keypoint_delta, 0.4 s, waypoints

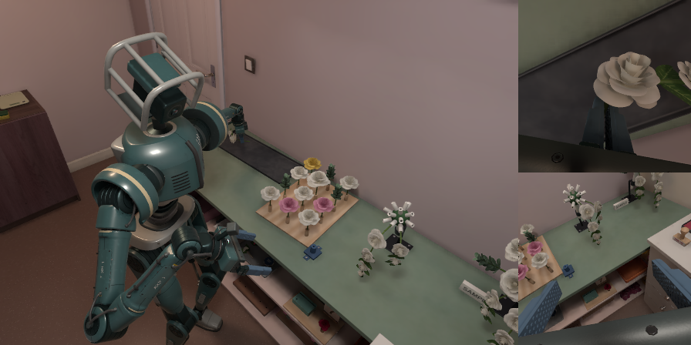R 12 734 595, 81 51 29, 33 0 -94, 110. L -74 1057 1652, 14 98 13, -15 -11 98, 4. Base. Camera 1147, 1 61 79, 100 -2 0

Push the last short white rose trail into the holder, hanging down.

R500500500 L522403433576480476565479484 B500500500
